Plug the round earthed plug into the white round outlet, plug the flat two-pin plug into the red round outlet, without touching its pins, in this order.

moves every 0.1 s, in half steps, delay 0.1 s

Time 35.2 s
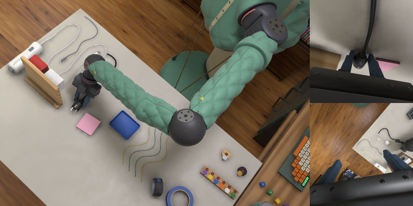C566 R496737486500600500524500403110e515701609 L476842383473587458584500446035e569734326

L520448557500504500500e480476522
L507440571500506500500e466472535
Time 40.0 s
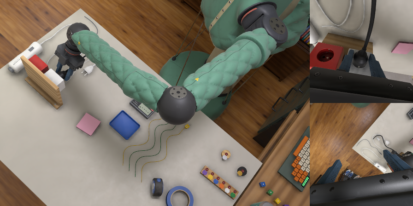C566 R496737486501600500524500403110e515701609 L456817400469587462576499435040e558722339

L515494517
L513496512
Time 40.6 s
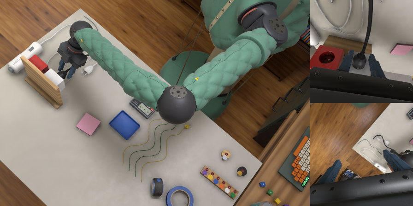C566 R496737486500600500524500403110e515701609 L458817403468587461576499435040e558722339

hold
hold
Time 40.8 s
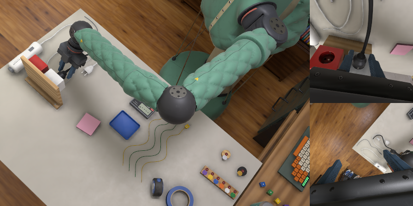C566 R496737486500600500524500403110e515701609 L459817403469587462576499435031e558722339

hold
hold
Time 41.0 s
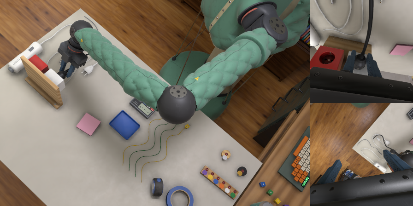C566 R497737486500600500524500403110e515701609 L459817403469587462576499435027e558722339

L497498495
L491498487
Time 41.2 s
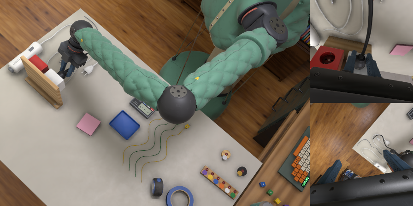C566 R496737486500600500524500403110e515701609 L459817403469587462576499435027e558722339

L486496478
L484496472
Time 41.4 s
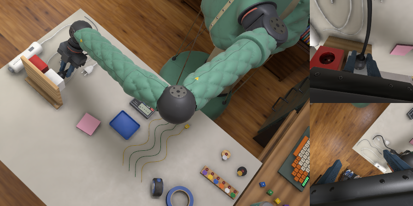C566 R497737486500600500524500403110e515701609 L458817403469587462576498435026e558723339

L479496468
hold
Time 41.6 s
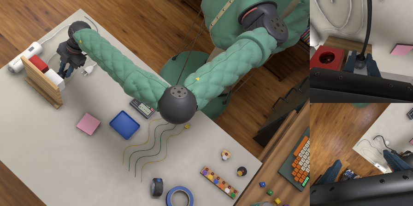C566 R497737487500600500524500403110e515701609 L458817402470588463576498435026e558723338

hold
R503498496
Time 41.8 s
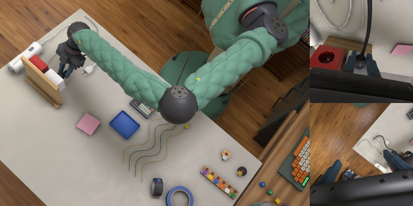C566 R497737487500600500524500403110e515701609 L458817402470588463576498435026e558724338

R503498496 L487496479e491500509
L495496491e490496512
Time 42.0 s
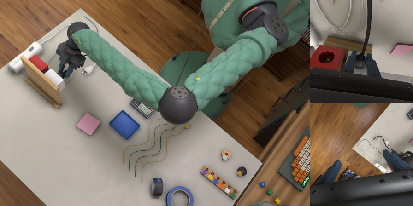C566 R497737487500600500524500403110e515701608 L458817402470588463576498435026e558723338

L501496497496500504526
hold
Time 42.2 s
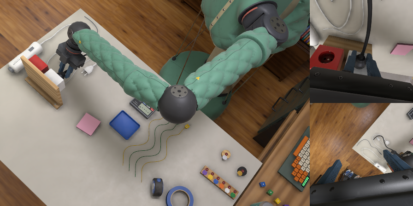C566 R496737486501600500524500403110e515701608 L458817402470588463576499435026e558722339

L502496495497498504500
R505494502
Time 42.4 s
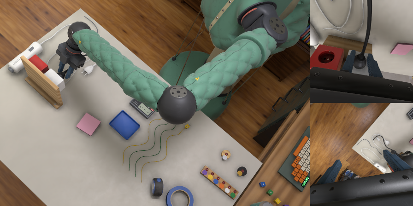C566 R496737486501600500524500403110e515701609 L457817401469587462576499435052e558722339

hold
hold
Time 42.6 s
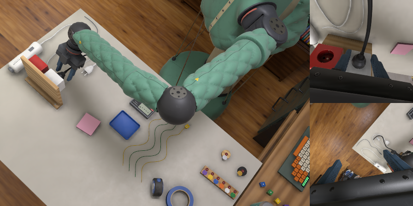C566 R496737486500600500524500403110e515701609 L457817401469587462576499435052e558722339

hold
hold
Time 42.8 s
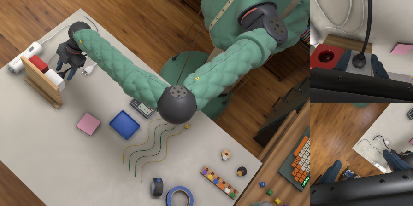C566 R496737486500600500524500403110e515701609 L457817402469587461576499435052e558722339

L502498499
R504498498
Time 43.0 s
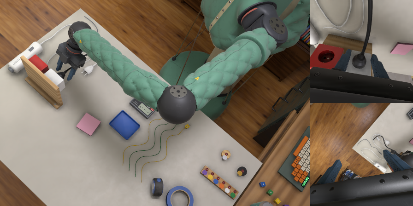C566 R496737486500600500524500403110e515701609 L457817402469587461576499435052e558722339

hold
L506488504
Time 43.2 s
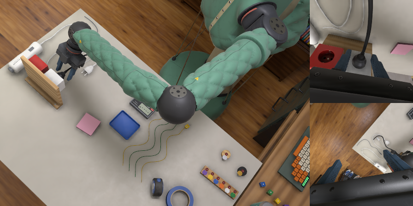C566 R496737486500600500524500403110e515701609 L457817402469587461576499435052e558722339

L513472512
L531464525504502498497
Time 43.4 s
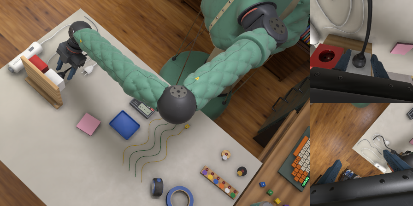C566 R496737486500600500524500403110e515701609 L458815403469587461576499435052e558721339

L557470541510502493497e508492494
L576488549516502487500e510504488
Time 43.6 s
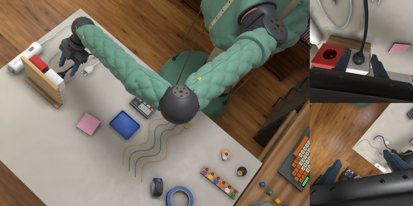C566 R497737486500600500524500403110e515701609 L464812407470588464576499435049e560719338

L591512552521504480500e512520480
L595538546525504478496e512540476
